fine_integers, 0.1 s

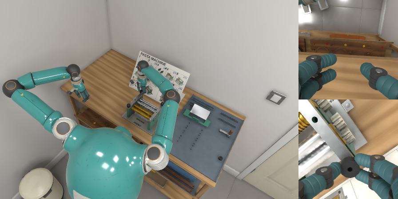R 555 -1 152, 1 0 -100, 78 63 1, 15, tips 0 -16 145, 12 16 146, -12 15 146. L 332 330 200, 0 -1 -100, 29 96 -1, 31, tips 0 25 146, 12 -23 146, -12 -23 147. Base. Camera -371 -264 1249, 62 13 -78, 29 -96 6
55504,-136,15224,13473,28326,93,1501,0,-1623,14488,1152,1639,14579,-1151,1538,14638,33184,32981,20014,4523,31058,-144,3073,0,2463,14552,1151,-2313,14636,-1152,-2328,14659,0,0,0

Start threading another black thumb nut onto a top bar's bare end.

55501,-135,14854,15056,27514,87,24,0,-199,13892,1152,547,14179,-1151,254,14143,33192,32981,20010,4525,31060,-143,3038,0,2399,14578,1151,-2243,14634,-1152,-2359,14662,3,4,0
